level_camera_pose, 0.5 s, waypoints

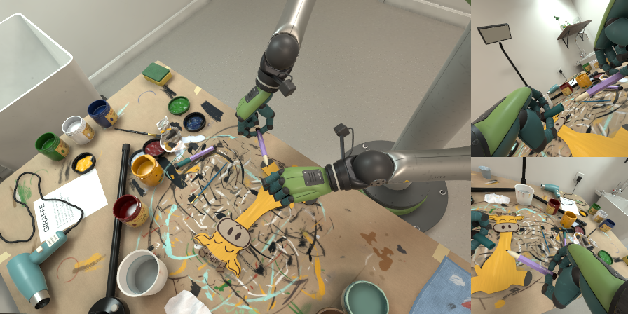R -33 629 430, 15 96 -24, -97 10 -20, 1, tips 18 35 107, 19 57 107, 7 45 63, -10 43 56, -22 42 51. L -10 626 266, -63 77 0, 76 63 14, 2, tips 17 -34 106, 19 -58 108, 7 -45 63, -10 -43 56, -22 -42 51. Camera 1492, -13 86 50, 99 15 0
R492657357515596476403510480001t500500500i500500500m500500500r500500500l500500500 L498656316437577500576563514002t500500500i500500500m500500500r500500500l500500500

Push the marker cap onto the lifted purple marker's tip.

R492657357515596476403510480000t500505498i501495497r500500501 L497657318436576497575564515000t501491496i502511494m500501501l501501501
